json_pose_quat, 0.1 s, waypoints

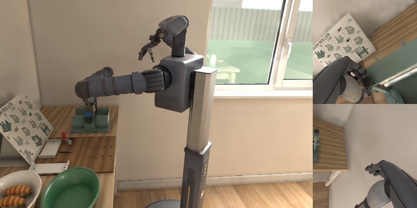R 456 -337 417, 0 0 -100, 100 0 0, 96, tips 15 -12 123, 21 106 124, 4 106 125, -13 107 122, -28 104 102. L 556 139 197, 0 0 -100, -75 -66 0, 17, tips 14 -30 124, 21 -64 126, 4 -61 125, -12 -57 122, -28 -60 109. Base. Camera -498 1188 731, 46 -82 -34, -86 -50 4
{"right": {"position": [0.456, -0.337, 0.417], "rotation": [0.000, 0.707, 0.707, 0.000], "gripper": 0.096, "thumb": [0.015, -0.012, 0.123], "index": [0.021, 0.106, 0.124], "middle": [0.004, 0.106, 0.125], "ring": [-0.013, 0.107, 0.122], "little": [-0.028, 0.104, 0.102]}, "left": {"position": [0.556, 0.139, 0.197], "rotation": [0.000, -0.910, 0.414, -0.001], "gripper": 0.017, "thumb": [0.014, -0.030, 0.124], "index": [0.021, -0.064, 0.126], "middle": [0.004, -0.061, 0.125], "ring": [-0.012, -0.057, 0.122], "little": [-0.028, -0.060, 0.109]}, "base": [0.000, 0.000, 0.000]}

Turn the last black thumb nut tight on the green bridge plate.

{"right": {"position": [0.456, -0.336, 0.417]}, "left": {"position": [0.556, 0.140, 0.197], "rotation": [0.000, -0.909, 0.416, -0.001], "gripper": 0.003, "thumb": [0.018, -0.056, 0.114], "index": [0.020, -0.048, 0.120], "middle": [0.005, -0.053, 0.121]}}
